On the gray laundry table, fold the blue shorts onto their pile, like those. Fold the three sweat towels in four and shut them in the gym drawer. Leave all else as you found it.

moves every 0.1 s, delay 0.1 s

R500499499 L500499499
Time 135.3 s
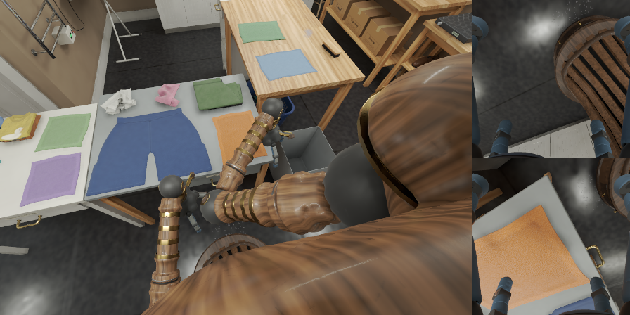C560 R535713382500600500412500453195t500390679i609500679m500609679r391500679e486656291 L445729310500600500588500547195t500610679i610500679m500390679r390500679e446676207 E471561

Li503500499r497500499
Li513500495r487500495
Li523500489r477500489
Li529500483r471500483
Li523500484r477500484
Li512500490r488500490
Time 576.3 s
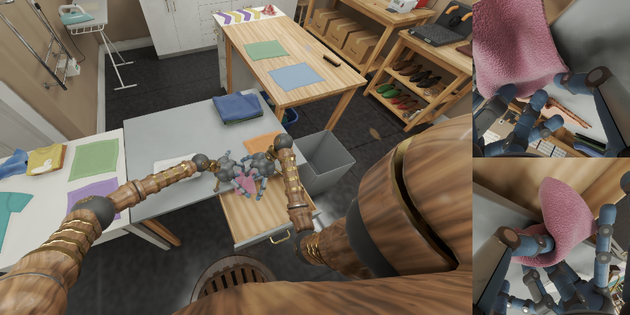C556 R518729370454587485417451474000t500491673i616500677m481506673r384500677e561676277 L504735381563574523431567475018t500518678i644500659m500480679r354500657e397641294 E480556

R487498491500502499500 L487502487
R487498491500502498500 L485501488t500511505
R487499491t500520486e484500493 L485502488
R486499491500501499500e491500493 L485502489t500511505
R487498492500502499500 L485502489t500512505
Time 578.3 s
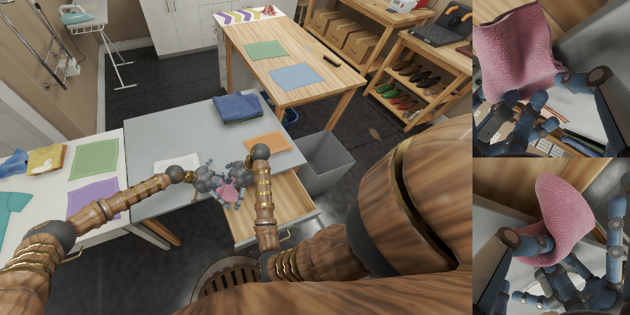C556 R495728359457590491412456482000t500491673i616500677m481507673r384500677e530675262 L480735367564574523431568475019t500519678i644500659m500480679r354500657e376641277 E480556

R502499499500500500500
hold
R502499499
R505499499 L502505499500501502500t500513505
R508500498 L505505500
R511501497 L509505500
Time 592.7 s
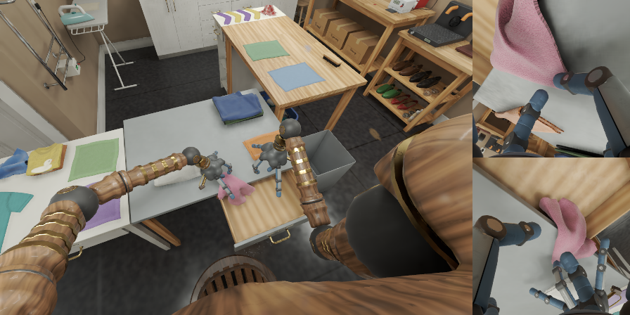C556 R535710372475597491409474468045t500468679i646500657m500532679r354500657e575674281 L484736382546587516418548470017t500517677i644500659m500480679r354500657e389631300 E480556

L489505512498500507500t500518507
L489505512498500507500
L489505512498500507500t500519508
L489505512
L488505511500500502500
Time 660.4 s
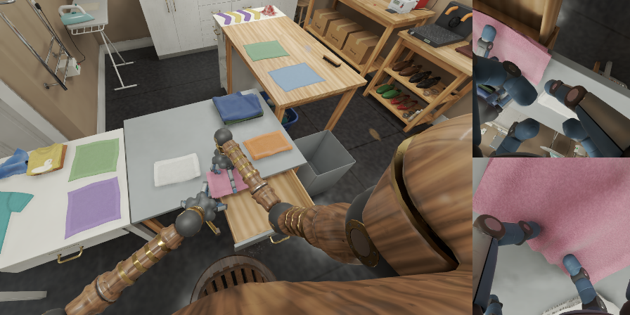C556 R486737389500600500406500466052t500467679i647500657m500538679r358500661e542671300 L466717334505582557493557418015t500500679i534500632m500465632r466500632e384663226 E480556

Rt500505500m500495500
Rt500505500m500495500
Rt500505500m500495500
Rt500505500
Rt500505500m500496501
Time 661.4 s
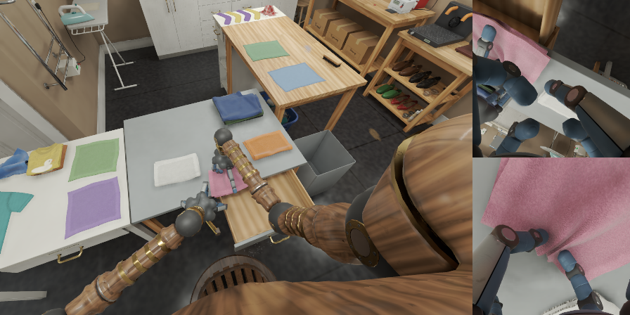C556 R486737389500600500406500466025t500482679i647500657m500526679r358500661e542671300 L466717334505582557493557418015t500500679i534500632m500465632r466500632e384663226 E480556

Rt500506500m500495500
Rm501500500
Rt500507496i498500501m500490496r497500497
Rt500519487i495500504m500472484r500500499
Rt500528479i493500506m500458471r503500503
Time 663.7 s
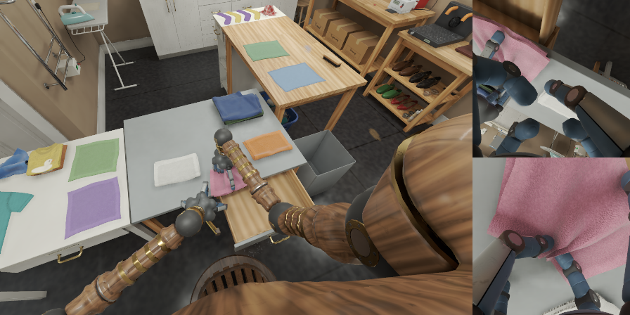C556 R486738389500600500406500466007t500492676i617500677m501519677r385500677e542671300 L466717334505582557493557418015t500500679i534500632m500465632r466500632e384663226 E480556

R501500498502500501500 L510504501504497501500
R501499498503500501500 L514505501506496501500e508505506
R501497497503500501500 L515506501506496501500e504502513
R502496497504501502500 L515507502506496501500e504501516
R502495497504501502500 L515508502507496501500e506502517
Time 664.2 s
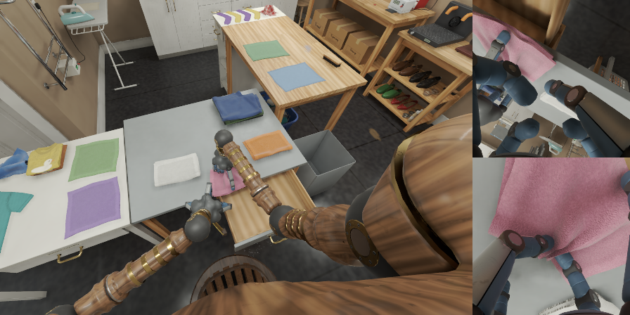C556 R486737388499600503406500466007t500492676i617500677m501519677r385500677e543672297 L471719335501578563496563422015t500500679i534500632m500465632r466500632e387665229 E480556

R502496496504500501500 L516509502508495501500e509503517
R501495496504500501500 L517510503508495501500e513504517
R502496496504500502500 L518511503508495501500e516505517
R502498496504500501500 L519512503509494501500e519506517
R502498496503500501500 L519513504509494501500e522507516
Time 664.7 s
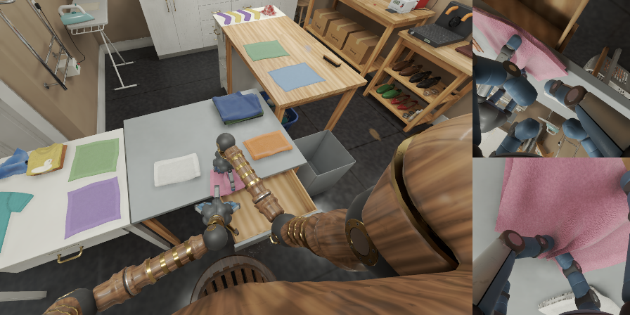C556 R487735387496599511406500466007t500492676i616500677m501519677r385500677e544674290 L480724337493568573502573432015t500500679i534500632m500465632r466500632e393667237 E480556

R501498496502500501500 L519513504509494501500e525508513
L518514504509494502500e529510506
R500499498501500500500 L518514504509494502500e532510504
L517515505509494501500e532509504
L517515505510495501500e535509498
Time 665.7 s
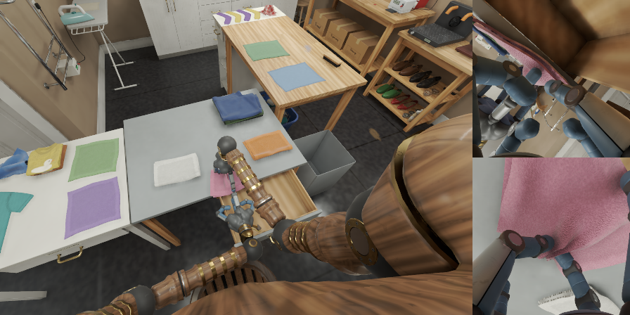C556 R487734385495599515406500466007t500492676i616500677m501519677r385500677e545675287 L498740344470538588511592464015t500500679i534500632m500465632r466500632e435677235 E480556

L508515504503498500500
L506515504
L504513504501500500500
L502511504
L502510503
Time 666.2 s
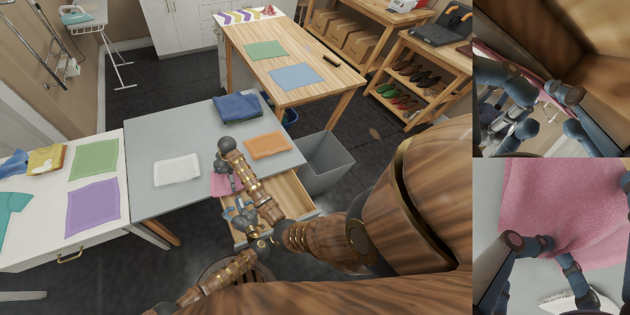C556 R487734386495599515406500466007t500492676i616500677m501519677r385500677e544675287 L501748347467534588511594468015t500500679i534500632m500465632r466500632e450677228 E480556

L501506501
hold
hold
hold
hold
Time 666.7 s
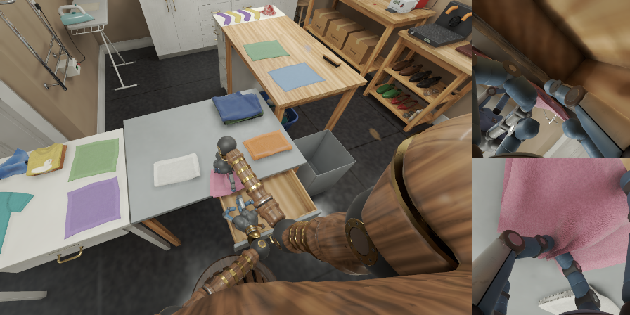C556 R487734386495599515406500466007t500492676i616500677m501519677r385500677e544675287 L502750347468533589511594468015t500500679i534500632m500465632r466500632e455676226 E480556

R500499500497499499500 L499499499501500497500
R500499500493498497500 L499498499501501494500
R499499501491497496500 L499498500502501493500
R498499500490496496500 L498499500502500494500
R499498500489496496500 L499500499502500494500
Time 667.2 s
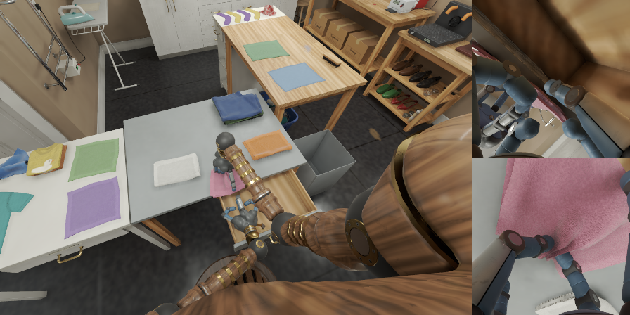C556 R487734386498600506407500464007t500492676i616500677m501519677r385500677e543673293 L502750348471534589518594470015t500500679i534500632m500465632r466500632e450677228 E480556

R499497500489496495500 L499499499503500493500
R499498501490496496500 L499499500503500493500
R499498500492497497500 L499499501502500494500
R501499497495499498500 L498501501502500493500
R502500495 L498502502503500493500r500502500
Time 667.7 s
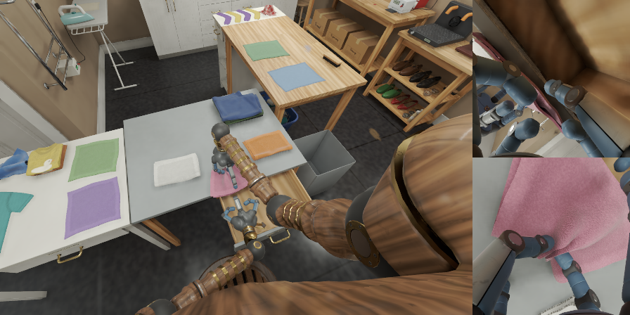C556 R487734385506599486410500457007t500492676i616500677m500519677r385500677e539668308 L502750348475534591530592474015t500500679i534500632m500465632r466498632e444677231 E480556

R502500494 L497502504503501493500r500503501
R502500493 L497503506503501492500
R502501494 L495504509r500504502
R501501495 L494505509r500508502
L495504507
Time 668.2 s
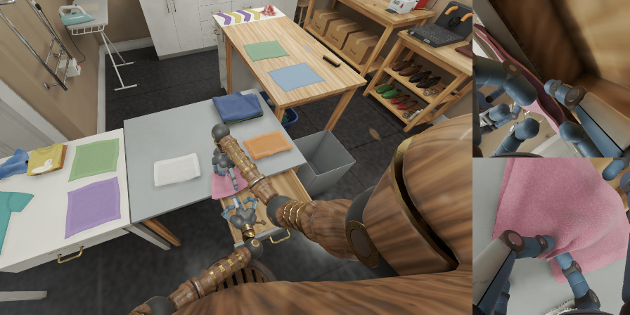C556 R488734383507599486410500457007t500492676i616500677m500519677r385500677e540669306 L501750351477535591536590474015t500500679i534500632m500465632r466495631e444677232 E480556

L497504504r499509503
Lr499510503
hold
Lr499509503
Lr499509502
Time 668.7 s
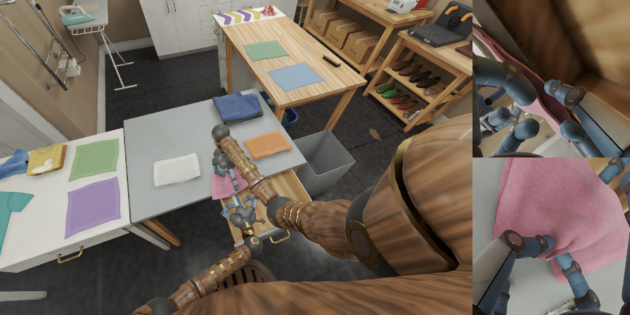C556 R488734382507599486410500457007t500492676i616500677m500519677r385500677e540669306 L501750352476536590535590473015t500500679i534500632m500465632r466496632e444677232 E480556

L498504500505502500500r499510502
L499504498503503505500
L500504498500502508500r499510502
L500503498498501510500r499510501
L500503497497500511500r499507501
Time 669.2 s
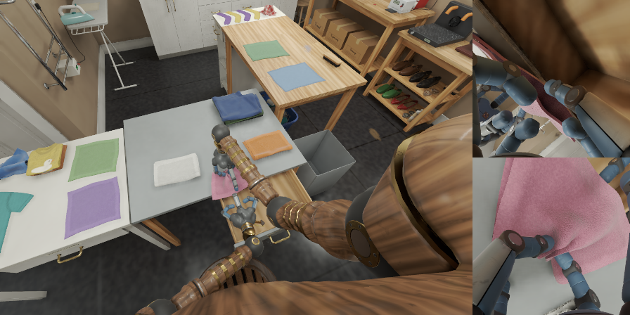C556 R488734382507599486410500457007t500492676i616500677m500519677r385500677e540669305 L501750351474536590523593470015t500500679i534500632m500465632r466503633e450677228 E480556

L500503497496500512500r499506500e524497493
L501504498495500512500
L499504500495499511500r499499500
L500502499497499506500r500495499
Lr500492499
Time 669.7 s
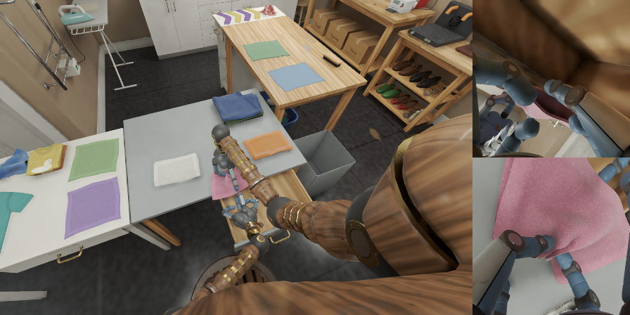C556 R488734382507599486410500457007t500492676i616500677m500519677r385500677e540669305 L501753350466538586503592461015t500500679i534500632m500465632r465509633e461675225 E480556

Lr500493499
L499500499
hold
R500499499500501500500 L500499499499500500500
R501499499500505500500 L500499498497500502500
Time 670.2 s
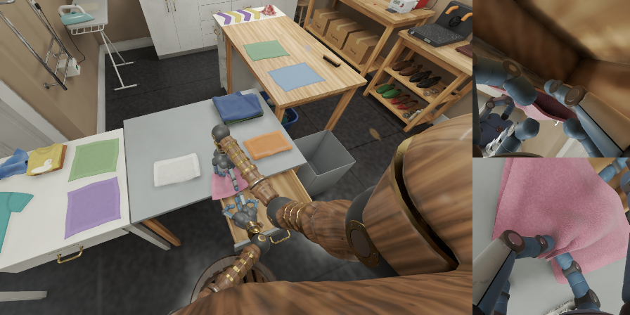C556 R488734382507599486410500457007t500492676i616500677m500519677r385500677e540669305 L501753350465538586502592461015t500500679i534500632m500465632r466500632e462675225 E480556

R501499499500511500500 L499500498496499504500
R500500498500514500500 L499501499497499503500
R499500498501515500500 L498501500
R500499499501515500500 L497501501
R500499499500514500500 L497502502
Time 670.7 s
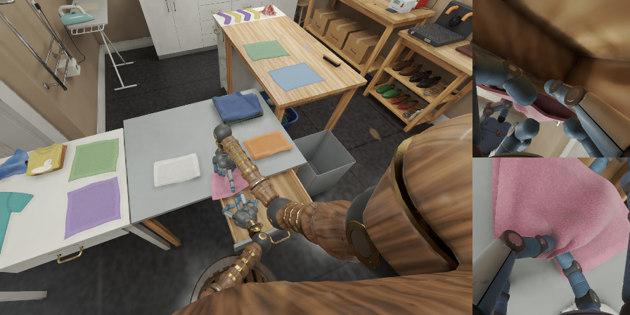C556 R488735382503599485402500479007t500492676i616500677m502519677r385500677e540670303 L500753351462540583499590456015t500500679i534500632m500465632r466500632e464675225 E480556

R499499499500509500500 L497502505
L497501507
L496500507
L496500507
L497499507
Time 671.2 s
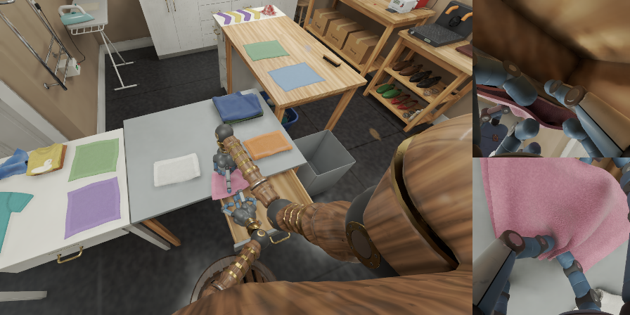C556 R488734382502599485401500489006t500493676i616500677m503519677r385500677e540670303 L498755354462540583499590456015t500500679i534500632m500465632r466500632e467674226 E480556

L497498506
L497496505
L497494504
L498491502502501500500
L499489501504501501500
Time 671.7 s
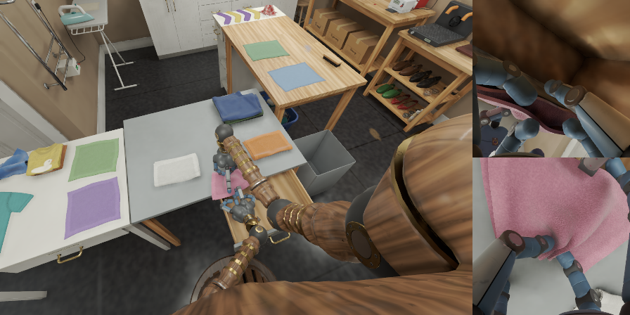C556 R488734382502599485401500489006t500493676i616500677m503519677r385500677e540670303 L497753358463540584499590456015t500500679i534500632m500465632r466500632e467674227 E480556

R499498499 L499488500505501502500
R500497499 L499487499504501502500
R500496499 L499486498503500501500
R500495499 L499485499
R499494499 L499486499
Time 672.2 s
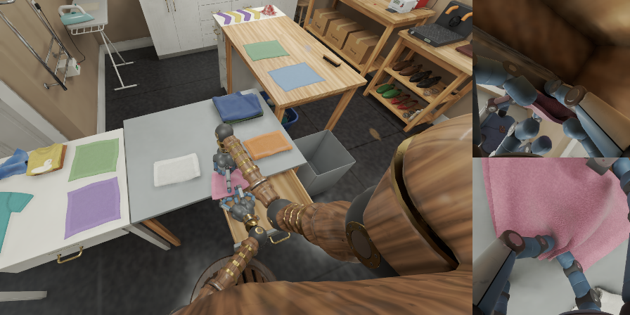C556 R488734382502599485401500489006t500493676i616500677m503519677r385500677e540670303 L497747358463534586496592462015t500501679i534500632m500465632r466500632e464675226 E480556

R499493498 L499487499500500500500
L499491499
R500498499
hold
hold
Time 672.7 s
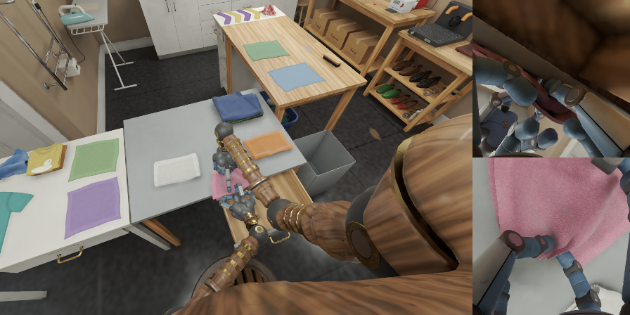C556 R488732382502599485401500489006t500493676i616500677m503519677r385500677e540670303 L497742358463534586496592462015t500501679i534500632m500465632r466500632e460675226 E480556

hold
R499496500500501500500 L500495499
R499493500 L500490499
R499491500 L499487500501500500500e491501503
R499490500 L498486500e490502503
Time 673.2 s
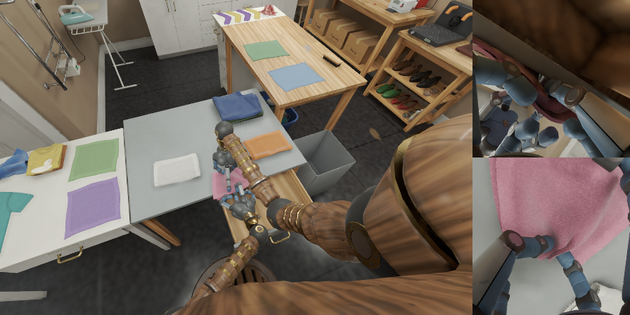C556 R488730382502599485400500490006t500493676i616500677m503519677r385500677e540670303 L497740358463534586496592462015t500501679i534500632m500465632r466500632e459676226 E480556

R499489500499500500500 L498485500e492502502
R499488500 L500484500e492501502
R499487500 L499483500
R499486500 L499483499
R499485500 L498482499
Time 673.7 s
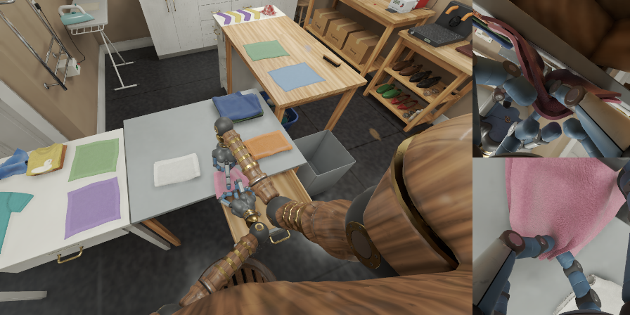C556 R488725383501599484400500490006t500493676i616500677m503519677r385500677e540669305 L497732359463534587496593463015t500501679i534500632m500465632r466500632e453677227 E480556

R498485500 L498482499
R498487499 L497485500
R497488499e504498508 L498487499
R496489499e513496514 L497488498
R495488499e521493520 L495487498
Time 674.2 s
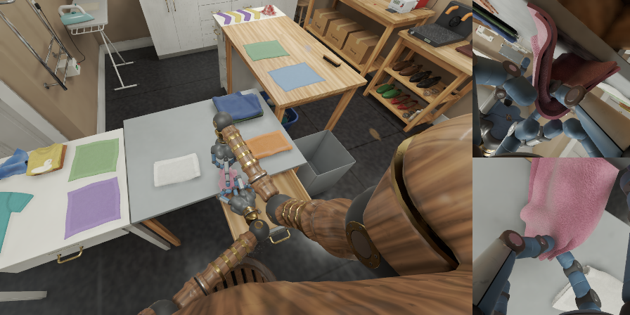C556 R487717383502599484400500490006t500493676i616500677m503519677r385500677e542667309 L496723359463533587496593463015t500501679i534500632m500465632r466500632e445677230 E480556

R494487498e521491522 L492486498
R491487497e515491519 L489486497
R488489495e508492516 L487487496
R485491494e504492514 L484489495
R483492494e499493511 L482492494
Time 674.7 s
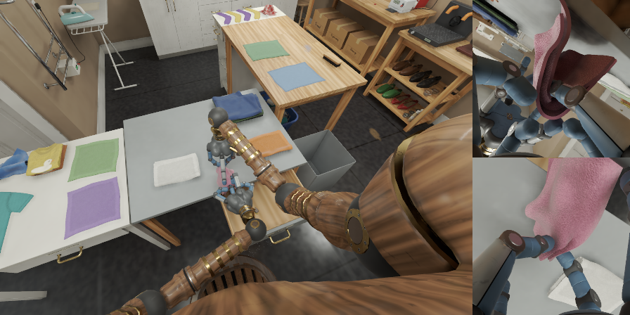C556 R483711382502599484400500490006t500493676i616500677m503519677r385500677e548664316 L492716358463533587496593463015t500501679i534500632m500465632r466500632e434677236 E480556

R482494494e494495509 L481494494
R481496493 L481496494
R483496494 L483497494
R485497494 L485498494
R489498495 L489498495
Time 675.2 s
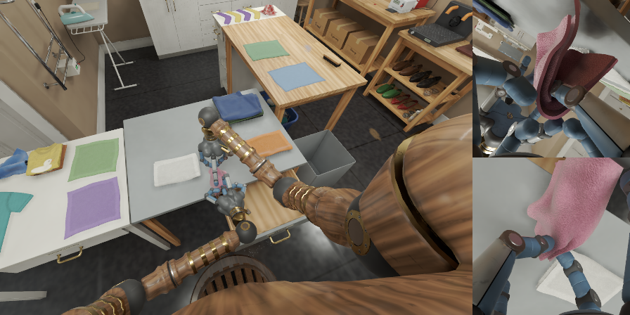C556 R473708379502599484400500490006t500493676i616500677m503519677r385500677e545662321 L482713355463533587496593463015t500501679i534500632m500465632r466500632e417674243 E480556

R492499496 L492499496
R496499497 L496499497
R499499498
hold
L500500499
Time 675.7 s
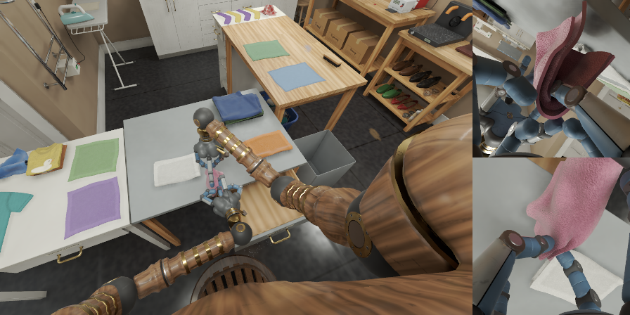C556 R470708378502599484400500490006t500493676i616500677m503519677r385500677e544661321 L479713354463533587496593463015t500501679i534500632m500465632r466500632e415673244 E480556

hold
hold
hold
hold
hold
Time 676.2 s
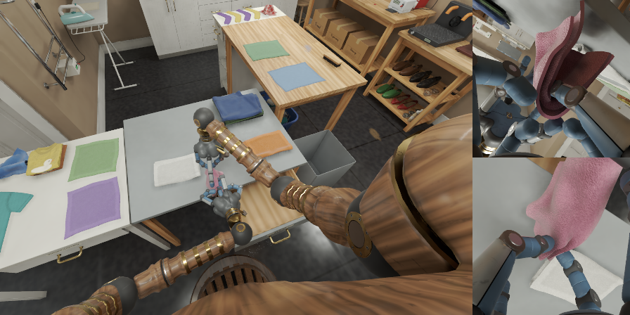C556 R470708378502599484400500490006t500493676i616500677m503519677r385500677e544661321 L479713354463533587496593463015t500501679i534500632m500465632r466500632e415673244 E480556

hold
hold
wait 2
R501499499
R505500500501500498500 L505499501
R510500501502500496500 L510499503
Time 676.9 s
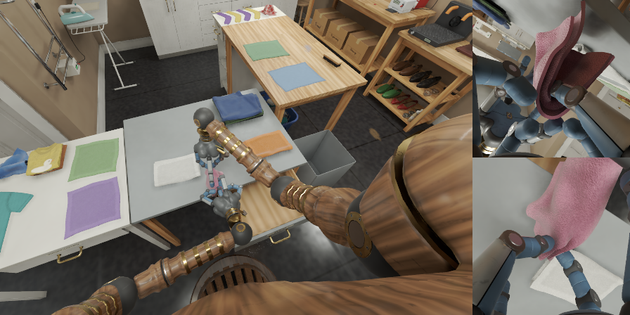C556 R470708378502599484400500490006t500493676i616500677m503519677r385500677e544661321 L479713354463533587496593463015t500501679i534500632m500465632r466500632e415673244 E480556

R512500502502500496500e508496508 L513499504500500499500
R513499504502500496500e513492513 L515499504
R515499506501500496500e514491515 L516500504501500499500
R516499505501499496500e513491514 L517500505
R517500505501499495500e514492513 L518499506501500498500
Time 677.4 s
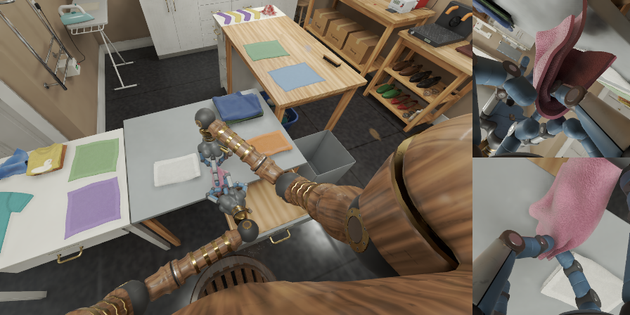C556 R478709380510599487401508490006t500492676i616500677m503518677r385500677e551659325 L487713357463533587498593463015t500501679i534500632m500465632r466500632e427676240 E480556

R518499506501500495500e514491513 L519498506
R518499507501500496500e514491512 L520499506
R519499507502500496500e514491511 L521499506501501498500
R520499506502500495500e514491510 L521500506
R520499506501499495500e513491510 L521500506e549496478
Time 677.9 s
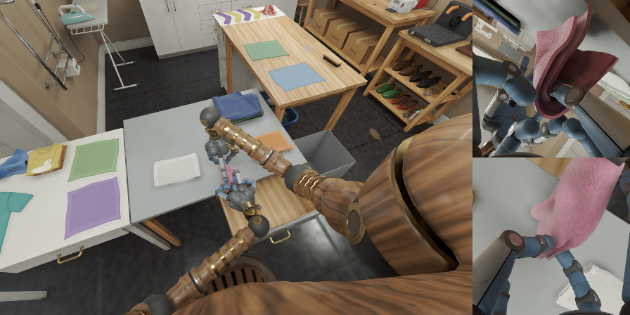C556 R487709384517598490402516490006t500492676i616500677m503518677r385500677e558656330 L496714360464534587500593463015t500501679i534500632m500465632r466500632e444677231 E480556

R519499507501499496500e512492510 L522500506501501498500
R518500507502500496500e512492509 L520499507
R518500506502500495500e511492508 L520499507501500498500
R518500506501500495500e509493507 L519500506
R516502505501500495500e507495505 L518501505501501499500
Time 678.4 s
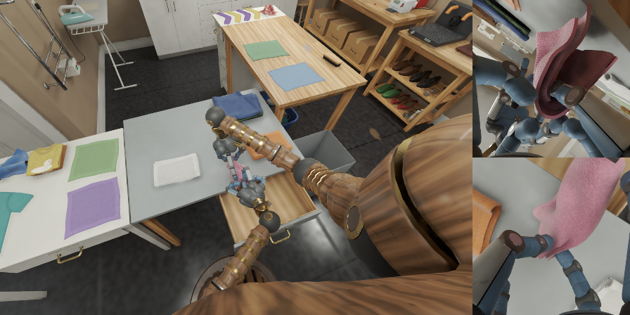C556 R499709389526596493404525489006t500492676i616500677m503517676r385500677e566651335 L509714365464535587503593464015t500501679i534500632m500465632r466500632e471673223 E480556

R514503505502499495500e506496503 L517502505501501499500
R513503504502499495500e505496503 L515503505501500498500
R512503503502500496500 L514504504
R510503503502500496500 L512504503501501499500
R509503502501499495500 L509503502
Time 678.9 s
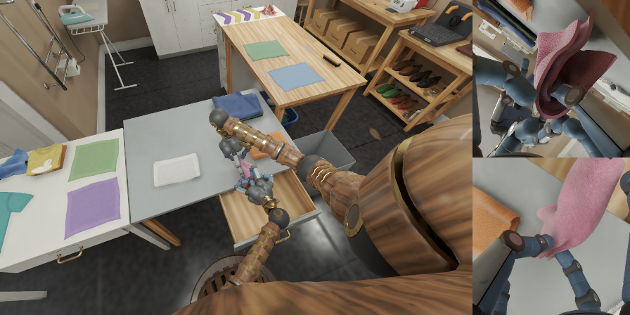C556 R506711392533594496406533489006t500491677i616500677m503517676r385500677e568650335 L517716368465534587505594465015t500501679i534500632m500465632r466500632e480669225 E480556

L505501501
R499500499501500499500 L500500499
R495501498 L496501497500500499500
R493503496 L493503496
R492503495 L491503496
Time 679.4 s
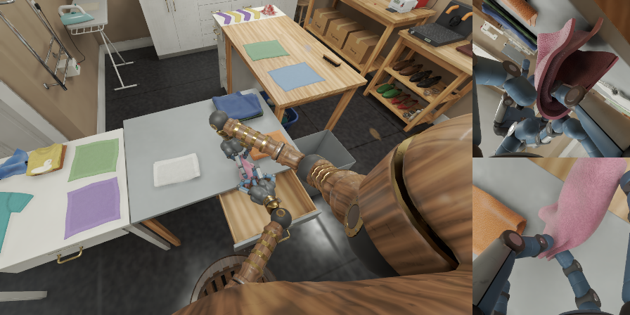C556 R508713392537593497408537489006t500491677i616500677m503517676r385500677e567650336 L519718369466534587506594466015t500501679i534500632m500465632r466500632e481669226 E480556

R491503496 L491503496
R491503496 L492503496
R491503496 L491503496
R491503495 L490502496
R491502495 L491502496
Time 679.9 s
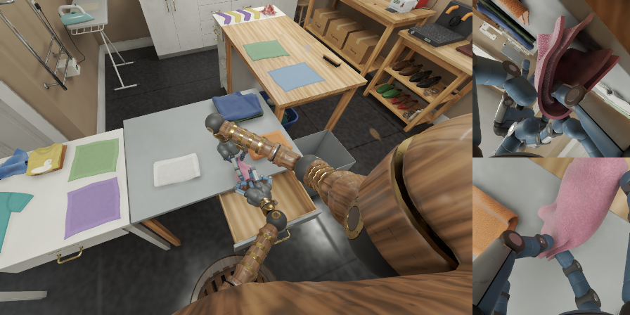C556 R504715391537593497408537489006t500491677i616500677m503517676r385500677e565650336 L515720367466534588506594466015t500501679i534500632m500465632r466500632e477671225 E480556

R491502496 L491502495
R491502496 L490502495
R491502495 L491501495
R491501495 L491501496
R491501496 L491502496
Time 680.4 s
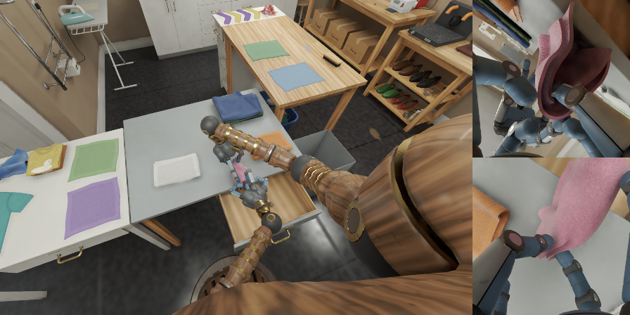C556 R499717389537593497408537489006t500491677i616500677m503517676r385500677e561651336 L510721365466534588506594466015t500501679i534500632m500465632r466500632e470673224 E480556

R491501496 L491502496
R491501496 L490501496
R491501496 L490501495
R491502495 L491502495
R491502495 L491502496
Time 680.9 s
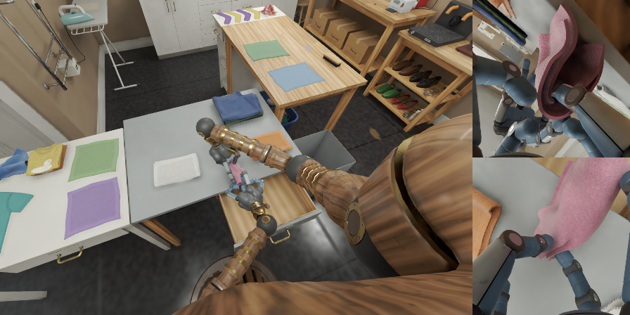C556 R494718387537593497408537489006t500491677i616500677m503517676r385500677e558651336 L505723364466534588506594466015t500501679i534500632m500465632r466500632e464675224 E480556

R491502496e494497504 L491502496
R491502496 L490502496
R491502496 L491502495
R491502496 L491502495
R491502495 L491502496
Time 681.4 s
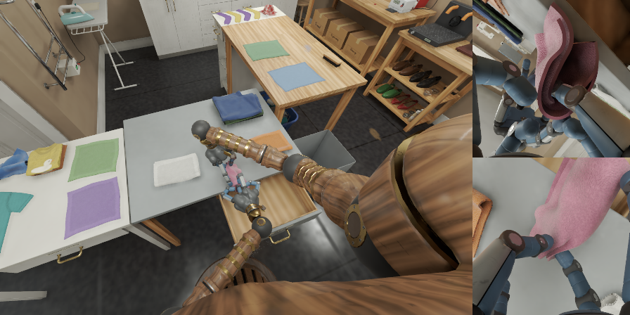C556 R490720386537593497408537489006t500491677i616500677m503517676r385500677e554650337 L501724362466534588505594466015t500501679i534500632m500465632r466500632e456676225 E480556

R491502495 L491502496
R492503496 L490502496
R492503496 L491502496
R491503496 L491503496
R491503496 L491503495
